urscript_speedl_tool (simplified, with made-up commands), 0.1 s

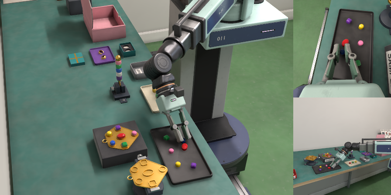R 108 831 891, 33 65 -69, -90 0 -44, 14. Camera 858, 0 61 79, 100 0 0

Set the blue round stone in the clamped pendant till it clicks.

speedl(in_tool([0.097, 0.004, -0.071, 0.00, 0.00, 0.00]), a=5)
rq_move(255)
